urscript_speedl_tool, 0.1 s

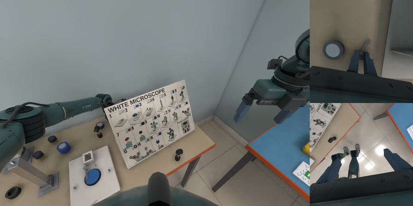R 305 282 249, -1 100 0, 100 1 -2, 110. L -199 594 482, 23 97 10, 39 0 -92, 13. Base. Camera 612, 0 66 75, 100 0 0

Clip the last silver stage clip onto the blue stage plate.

speedl(in_tool([0.000, 0.000, 0.000, 0.00, 0.00, 0.00]), a=5) # right
rq_move(0) # right
speedl(in_tool([0.029, 0.000, -0.107, 0.00, 0.00, 0.00]), a=5) # left
rq_move(254) # left
set_base([0.000, 0.000, 0.00])
